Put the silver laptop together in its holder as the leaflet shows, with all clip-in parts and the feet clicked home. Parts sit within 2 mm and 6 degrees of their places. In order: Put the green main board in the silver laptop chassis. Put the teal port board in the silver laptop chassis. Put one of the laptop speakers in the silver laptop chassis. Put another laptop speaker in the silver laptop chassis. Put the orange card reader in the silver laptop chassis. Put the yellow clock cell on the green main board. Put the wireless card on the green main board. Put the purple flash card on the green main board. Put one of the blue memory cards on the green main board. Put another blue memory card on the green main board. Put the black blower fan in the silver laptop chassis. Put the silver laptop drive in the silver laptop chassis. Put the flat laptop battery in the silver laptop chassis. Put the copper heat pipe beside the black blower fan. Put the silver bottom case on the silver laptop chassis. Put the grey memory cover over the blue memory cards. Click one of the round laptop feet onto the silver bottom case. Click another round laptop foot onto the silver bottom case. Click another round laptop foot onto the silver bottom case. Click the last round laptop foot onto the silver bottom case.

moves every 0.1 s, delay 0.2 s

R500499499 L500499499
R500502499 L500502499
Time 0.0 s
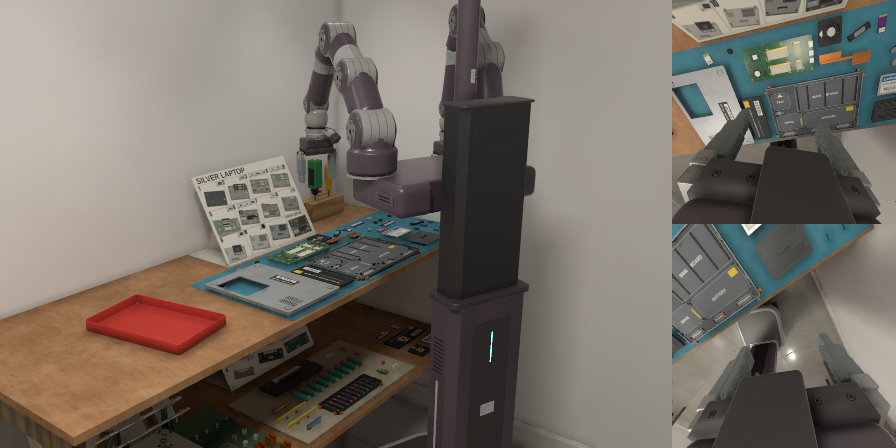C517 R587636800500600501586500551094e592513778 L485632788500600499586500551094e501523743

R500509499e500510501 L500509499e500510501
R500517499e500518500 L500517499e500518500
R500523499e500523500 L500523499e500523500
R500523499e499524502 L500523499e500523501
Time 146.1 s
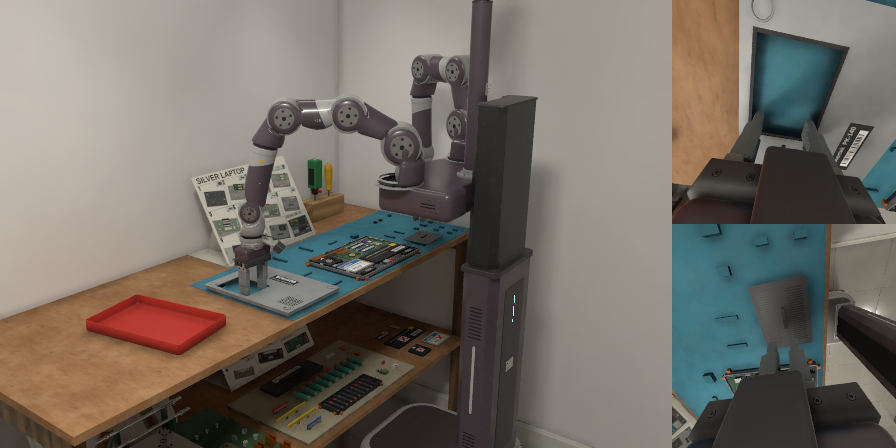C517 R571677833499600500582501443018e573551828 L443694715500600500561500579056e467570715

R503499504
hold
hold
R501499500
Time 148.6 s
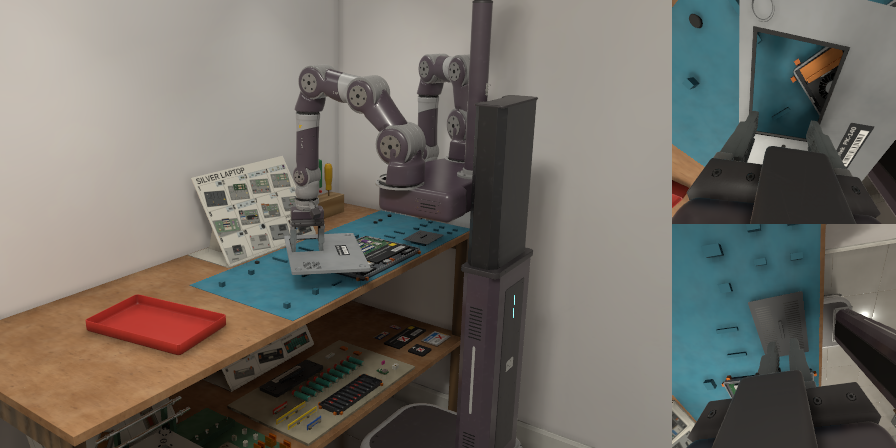C517 R575677836500600500582500443018e579550828 L481679760500600500600500509070e490552753

L543499547500525500500
L544500547500525500500
L543501545500525499500
L539504542500523499500
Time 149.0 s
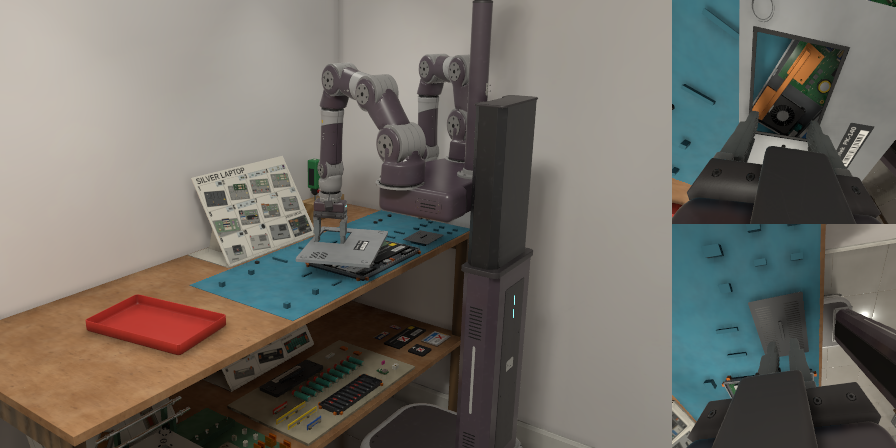C517 R575677836500600500582500443018e579550828 L497679779499600500596501473070e505552768

L531509534501518499500
L522516523501512499500
L513520513500508499500
L506518505
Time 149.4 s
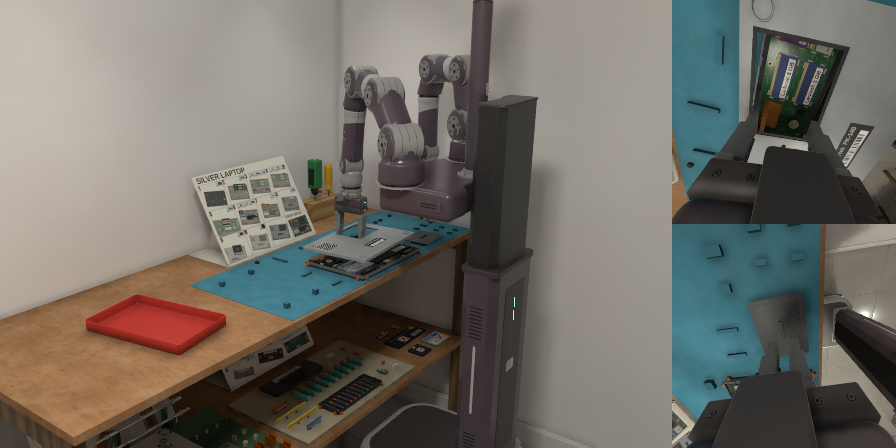C517 R575677836500600500582500443018e579550828 L512681796499600500583500445070e519556778

L502514500
L501509499
L500505499
hold
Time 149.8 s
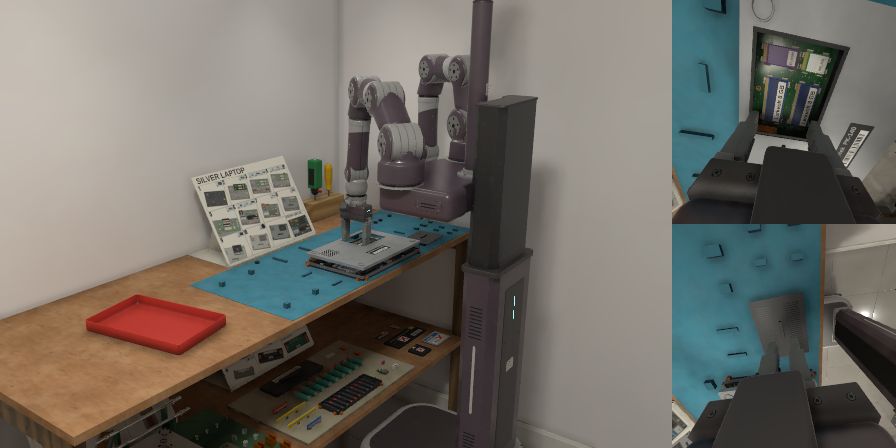C517 R575677836500600500582500443018e579550828 L516688800500600500579500439070e521563782

hold
hold
L501500499
L501502499
L501503498
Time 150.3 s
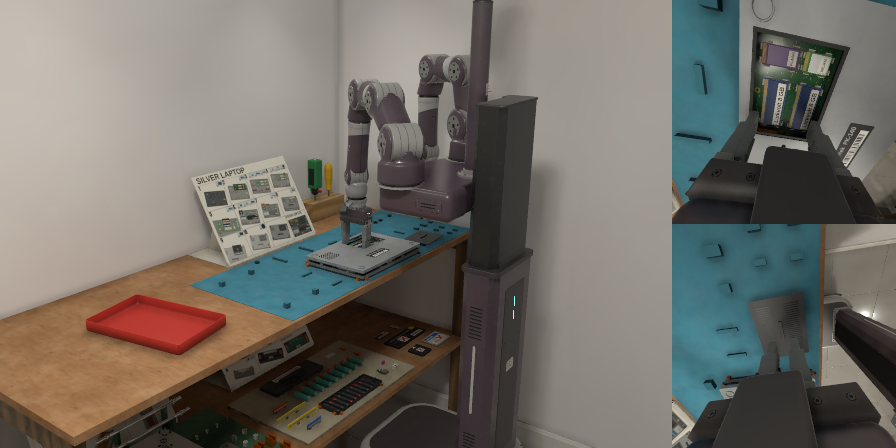C517 R575677836500600500582500443018e579550828 L515690800500600500579500439070e521565783

L500503498
L500503499
L501503499
L501504499
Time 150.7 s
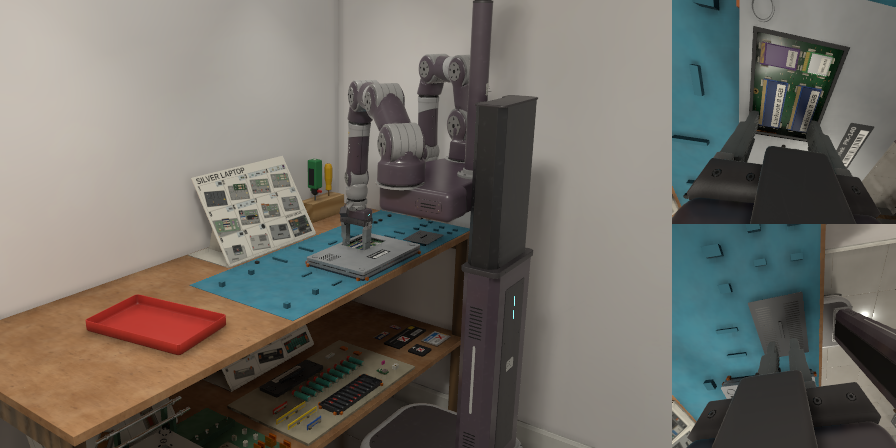C517 R575677836500600500582500443018e579550828 L516691800500600500579500439070e521566783

L500506499500500500500
L500508499
L500510498
hold
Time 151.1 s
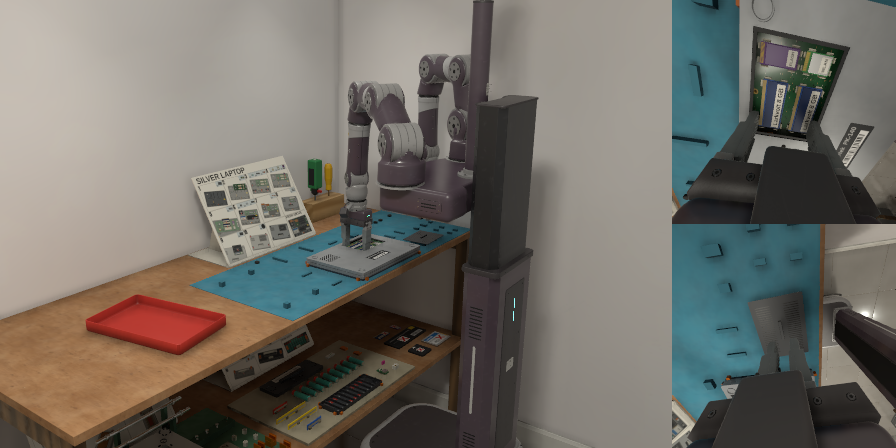C517 R575677836500600500582500443018e579551828 L516692800500600500579500439070e521567783

L500510498
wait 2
L500505499
L500501499500500500490
L500500499500500500490
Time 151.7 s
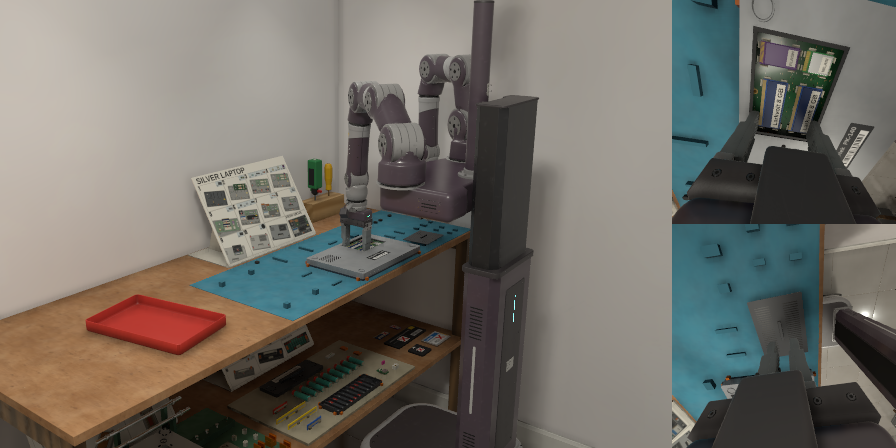C517 R575677836500600500582500443018e579551829 L516692800500600500579500439070e521567783

L500500499
hold
R500500498 L500498498
R500506499 L500490498
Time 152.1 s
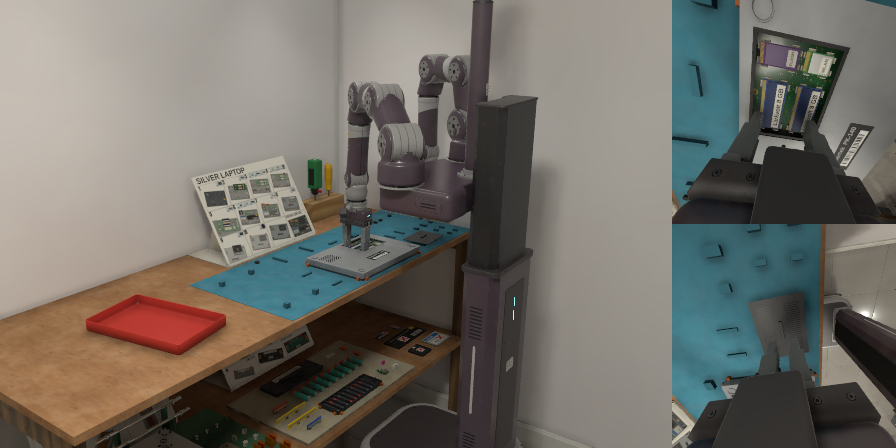C517 R575677836500600500582500443018e579551828 L516692800500600500579500439060e521567783

R500513500 L499480498
R500520500 L490469497500499500503
R500523499 L479464493500498500468
R499523500 L462471489500496500500
